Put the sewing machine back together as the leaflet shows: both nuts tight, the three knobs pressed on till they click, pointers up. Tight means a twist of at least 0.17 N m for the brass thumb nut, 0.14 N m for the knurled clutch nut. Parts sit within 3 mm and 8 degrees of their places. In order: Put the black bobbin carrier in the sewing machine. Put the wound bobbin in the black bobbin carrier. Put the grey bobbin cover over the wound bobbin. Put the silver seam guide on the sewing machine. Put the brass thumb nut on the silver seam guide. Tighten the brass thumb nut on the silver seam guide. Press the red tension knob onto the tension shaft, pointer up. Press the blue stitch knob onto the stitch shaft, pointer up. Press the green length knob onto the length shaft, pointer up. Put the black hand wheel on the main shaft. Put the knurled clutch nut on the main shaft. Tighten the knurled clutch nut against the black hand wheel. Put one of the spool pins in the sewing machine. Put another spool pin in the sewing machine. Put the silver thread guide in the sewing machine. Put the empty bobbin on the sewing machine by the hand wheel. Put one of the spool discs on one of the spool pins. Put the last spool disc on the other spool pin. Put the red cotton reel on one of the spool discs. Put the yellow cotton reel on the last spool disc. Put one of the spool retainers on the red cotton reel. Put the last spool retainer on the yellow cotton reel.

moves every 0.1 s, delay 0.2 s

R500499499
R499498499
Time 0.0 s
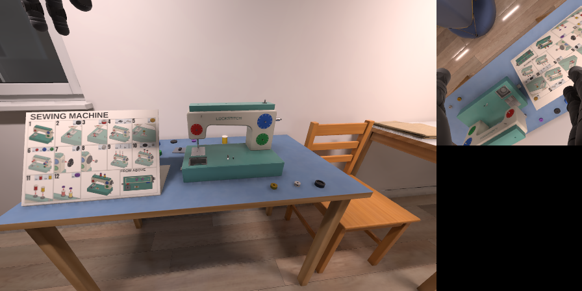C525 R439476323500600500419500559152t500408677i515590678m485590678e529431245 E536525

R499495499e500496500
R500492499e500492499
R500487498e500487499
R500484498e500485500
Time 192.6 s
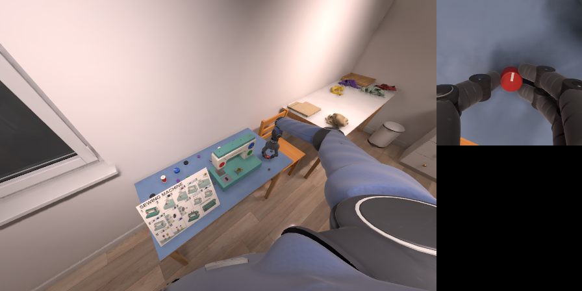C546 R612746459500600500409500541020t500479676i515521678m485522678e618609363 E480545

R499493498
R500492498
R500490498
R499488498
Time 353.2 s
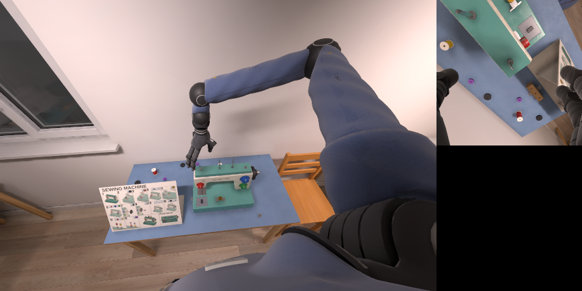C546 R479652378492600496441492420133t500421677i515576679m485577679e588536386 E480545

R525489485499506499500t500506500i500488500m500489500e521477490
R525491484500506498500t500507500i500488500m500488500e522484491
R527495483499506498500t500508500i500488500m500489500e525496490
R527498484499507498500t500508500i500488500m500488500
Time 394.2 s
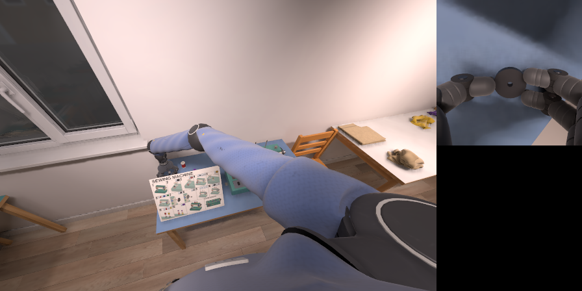C546 R405750411500600500417500444032t500471659i515525661m485526660e484604363 E480545

R501498499
R501496498t500505499i500496499m500496499
R500494498t500505498
R500493499t500506498i500495498m500495498
R500490499m500494498
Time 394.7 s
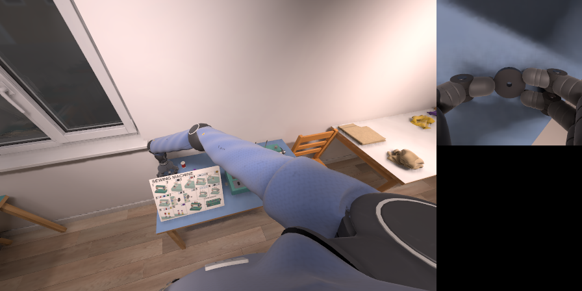C546 R405750410500600500417500444032t500471659i515525660m485526660e485603364 E480545

R500488498
R500488498
R500490498
hold
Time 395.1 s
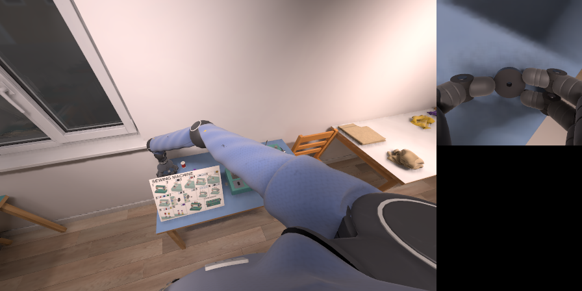C546 R405746411500600500417500444031t500471659i515525660m485525660e487600366 E480545

hold
hold
R500498499
R501496499
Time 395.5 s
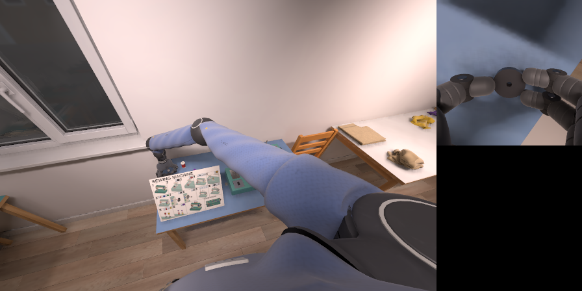C546 R405744410500600500417500444031t500471659i515525660m485525660e487599367 E480545

R505488500
R510478501500501500500
R521467502500502500500e526475523
R532461502500503500500e537469529
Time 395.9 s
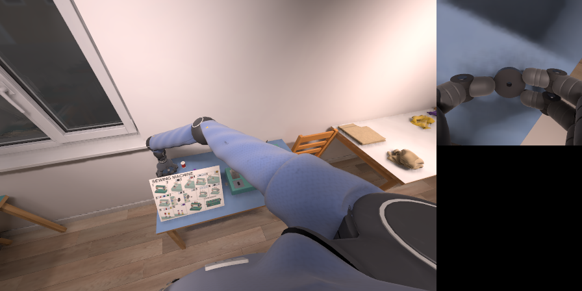C546 R407741411500600500417500444031t500471659i515525660m485525660e491596370 E480545

R542455505499505500500
R548453505499506499500
R552453506499507499500
R552456506499508499500e555471518
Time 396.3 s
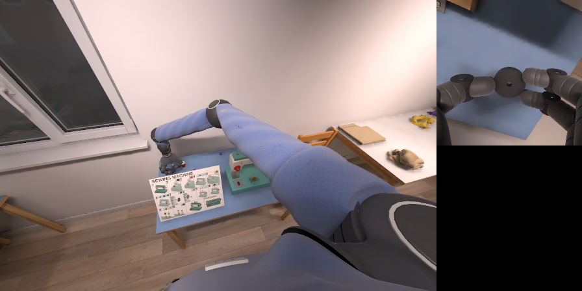C546 R421724412499600501414500449031t500471659i515525660m485525660e513580384 E480545

R553457507498509499500e555471514
R554457506498510499500e555473511
R555459507499511499500e555476508
R556460508499512499500e554477505
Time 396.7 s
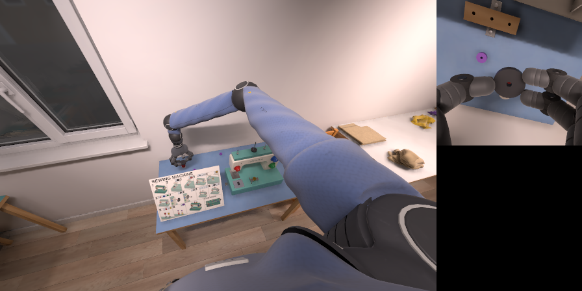C546 R443705415500600501408500460031t500471659i515525660m485525660e539567391 E480545

R556461507498514499500
R556461508499516499500
R556461508499518498500
R557461508499520498500
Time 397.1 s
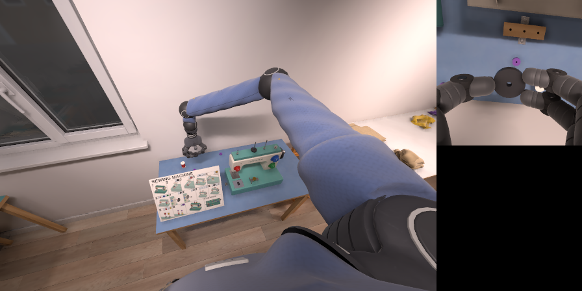C546 R467689419500600501402500478031t500471659i515525660m485525660e565557392 E480545

R556461508499522498500e551480492
R557461508499524498500e550480489
R558463507499523498500e550482486
R561468505499521498500e549488484
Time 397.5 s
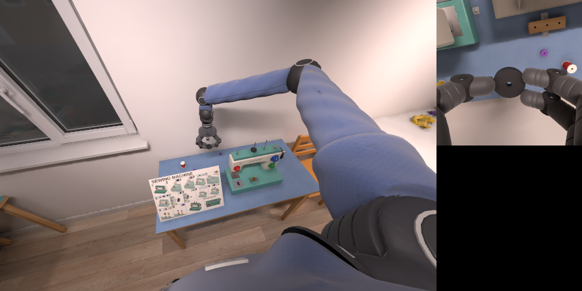C546 R491673423501600500400501509031t500471659i515525660m485525660e588549387 E480545

R563471504500518499500e551490481
R564477503500515499500e550492479
R567483501499512498500e549497477
R566485501500510499500e549497474
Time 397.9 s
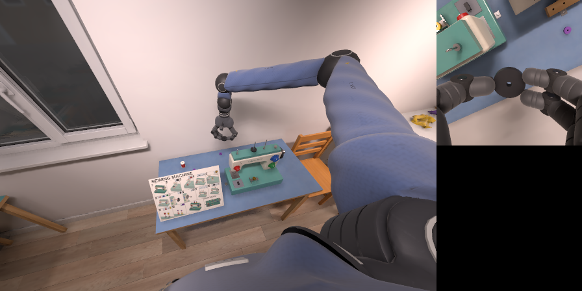C546 R517659425502600500407501537031t500471659i515525660m485525660e611543379 E480545

R566487501500509499500
R567488500500507499500
R567490500500506499500
R566493499500506499500e539501470
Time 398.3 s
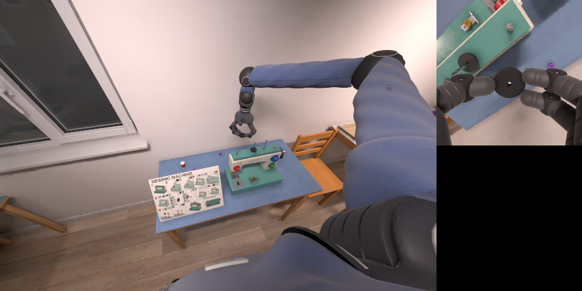C546 R546654426502600500414502550031t500471659i515525660m485525660e633542366 E480545

R560497499500505499500e530491474
R550500499500504499500e520484480
R535505499e514492486
R521507499500501499500e509502492
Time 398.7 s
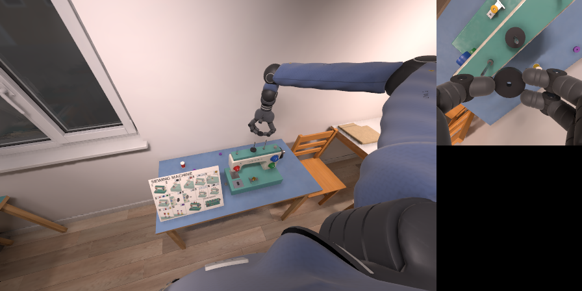C546 R573652427502600500418502557031t500471659i515525660m485525660e647539354 E480545

R510505499500501499500e504503497
hold
hold
R499498498
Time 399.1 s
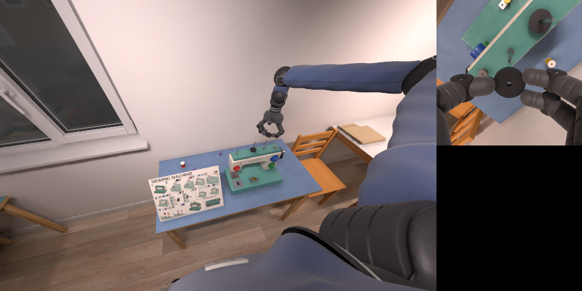C546 R581655427503600499419502559031t500471659i515525660m485525660e649539352 E480545

hold
hold
R499498498
R498498498
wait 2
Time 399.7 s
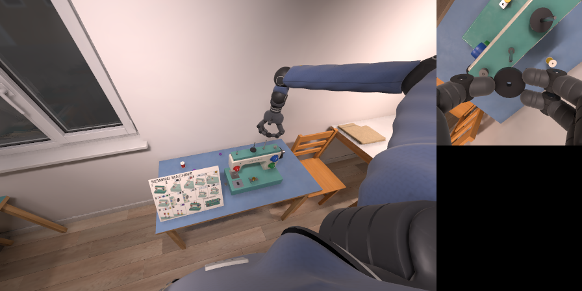C546 R581655427503600500419503559031t500471659i515525660m485525660e649539352 E480545

hold
R495503492
R491508486
R492511487501500500500
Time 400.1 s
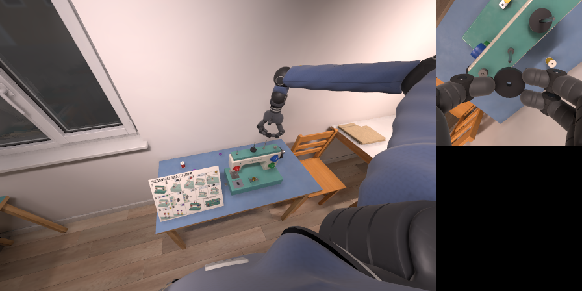C546 R581656426503600499419503559031t500471659i515525660m485525660e649539352 E480545

R495510492
R498508495
R499505498
R499503499
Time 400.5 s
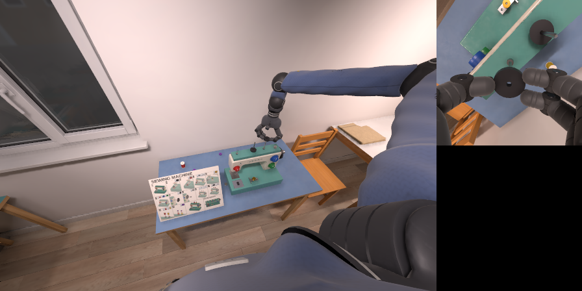C546 R578661422503600500419502559031t500471659i515525660m485525660e650541352 E480545

R499502498
R499501498
hold
hold
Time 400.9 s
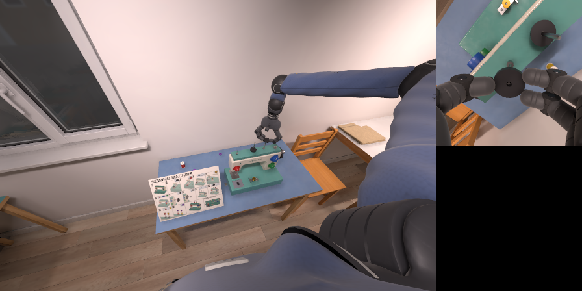C546 R578663422503600500419502559031t500471659i515525660m485525660e650542352 E480545

R499506499
R499515499
R500521498e495506505
R500522499
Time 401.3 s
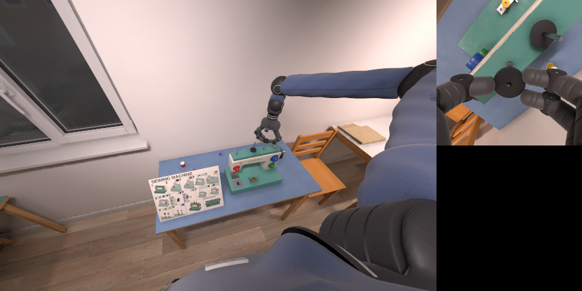C546 R578666423503600500419502559031t500471659i515525660m485525660e649543353 E480545

R499522499
R499522498
R499519498
R500513498
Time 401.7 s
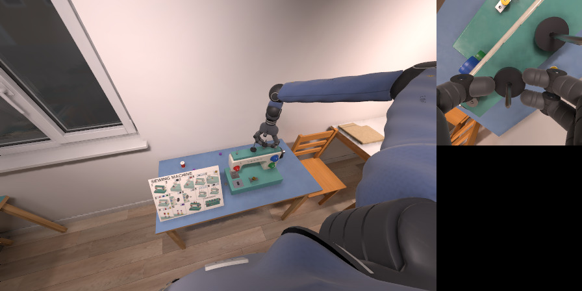C546 R578676423503600500419503559031t500471659i515525660m485525660e647546355 E480545

R500507498
hold
hold
R499499499t500505498i500497499m500495498
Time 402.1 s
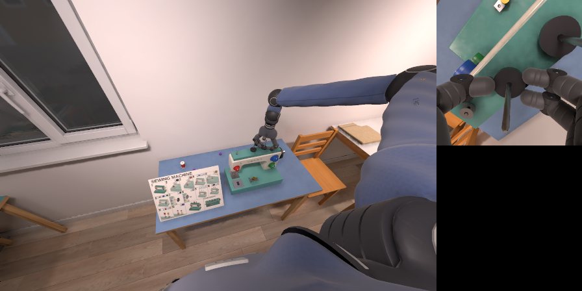C546 R578680423503600500419502559032t500471659i515525660m485525660e647547356 E480545

Rt500502500i500499500m500498500
R499498499t500499500i500501500m500501500
R499497499t500498500i500502500m500502500
R499490498t500496500i500504500m500504500
R499480498t500495500i500506500m500506500
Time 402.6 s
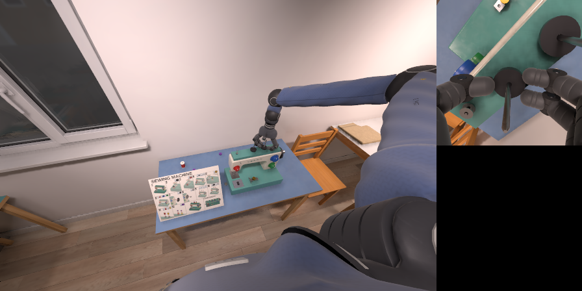C546 R578680423503600500419502559033t500470659i515525660m485526660e646547355 E480545

R499469498t500495500i500508500m500507500e502489497
R498464498i500506500e502487497
R497461499e503488496
R498462499e503489496
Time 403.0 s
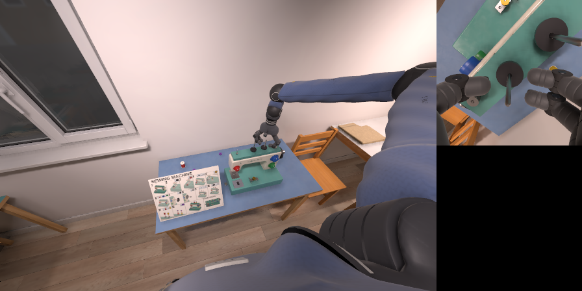C546 R578669422503600501419502559046t500465659i515533660m485533661e649543353 E480545

R499466498
R499473498
R498485499
R499494499
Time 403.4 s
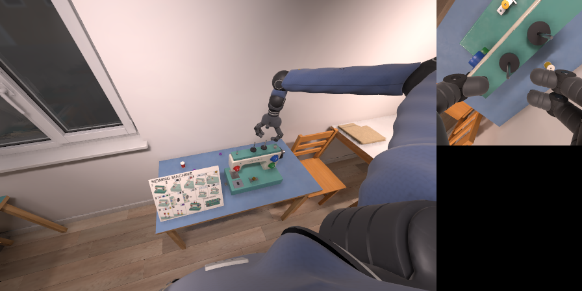C546 R578655422503600501419502559048t500464659i515534660m485534661e650539351 E480545

hold
hold
R491491499
R481484499
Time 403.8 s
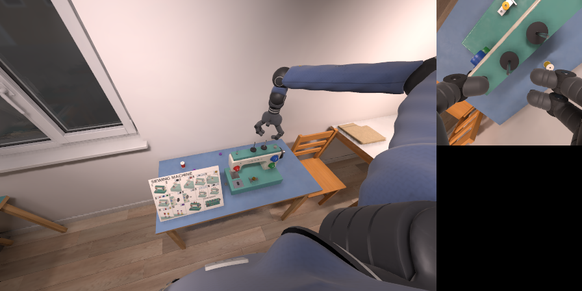C546 R578654422503600500419502559048t500464659i515534660m485534661e650539351 E480545

R465484501e478487518
R451488502e464477527
R439493504e456479532
R433498504e451488534
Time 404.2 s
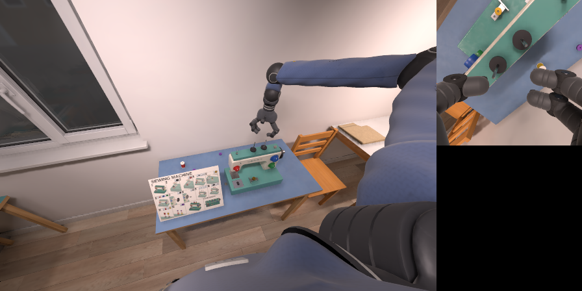C546 R564648424503600500419502559048t500464659i515534660m485534661e640532358 E480545

R432504503
R432506504501499501500
R434511504e449505529
R434516504500498501500e445507528
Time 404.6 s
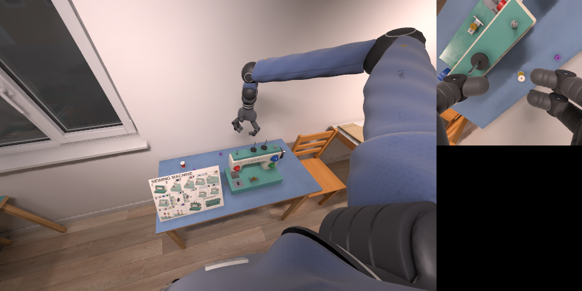C546 R536650426503600500419503558048t500464659i515534660m485534661e620529373 E480545

R435523504500498501500e444513526
R438530504500497501500e447520523
R442536505501497501500e448524520
R447540505501496502500e449528517
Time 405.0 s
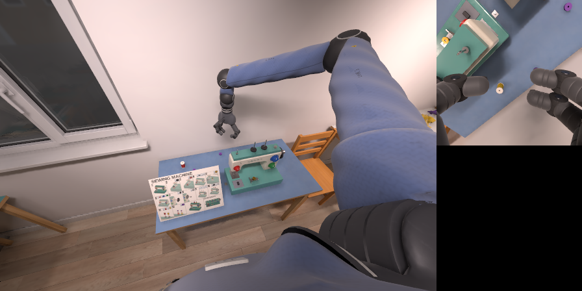C546 R508660428503600499417503556048t500464659i515534660m485534661e594533384 E480545

R448542504501496502500e450530514
R448541504501496502500e450531511
R449540503501497501500e450532509
R450538502501497501500e451537506
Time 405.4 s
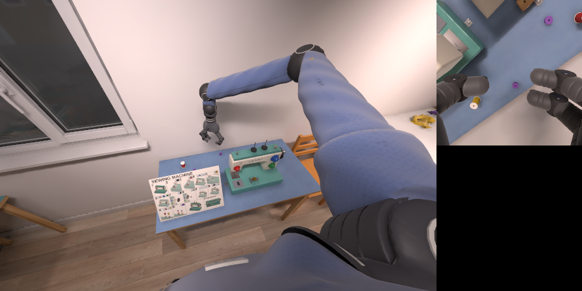C546 R485678431502600499414502551048t500464659i515534660m485534661e571543390 E480545

R449538503501497501500
R449542503501497501500
R448542503
R448543503502498501500
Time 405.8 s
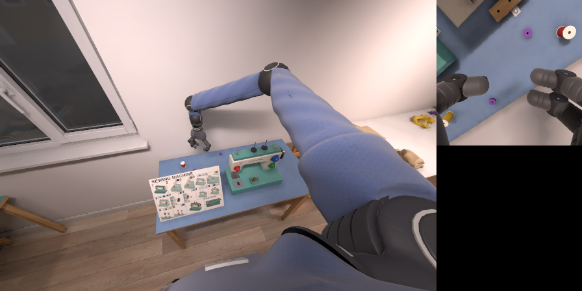C546 R463696433502600499412502547048t500464659i515534660m485534661e548559392 E480545

R449544503502498501500e440538487
R450544503502498501500e436540483
R456541502502498501500e441539480
R464538502e447538478
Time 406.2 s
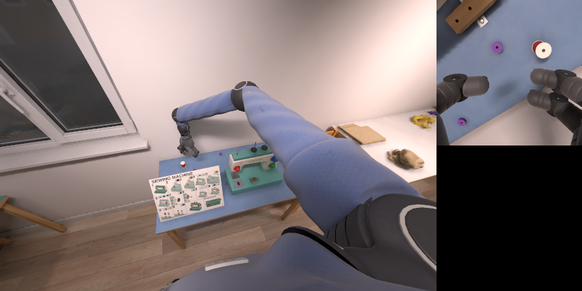C546 R441716434501600499411502545048t500464659i515534660m485534661e522575387 E480545

R476530502
R486523501
R495512501
R499504500
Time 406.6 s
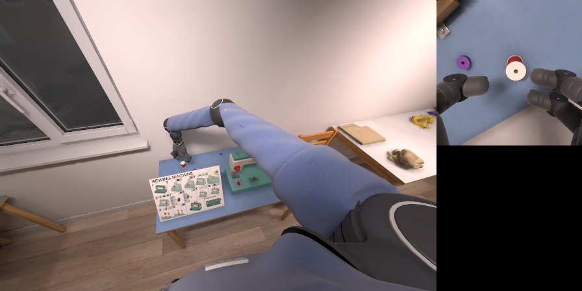C546 R430729435501600499410501544048t500464659i515534660m485534661e505587379 E480545

hold
hold
hold
hold
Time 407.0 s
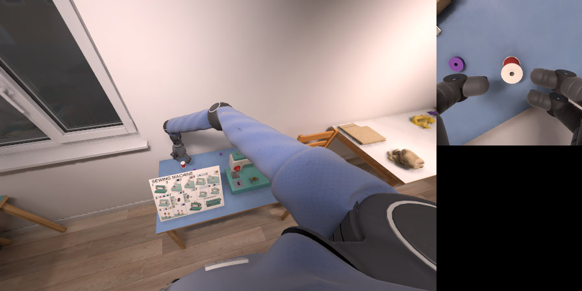C546 R429731436500600500410500544048t500464659i515534660m485534661e504589379 E480545

hold
R502499499
hold
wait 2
R497504497
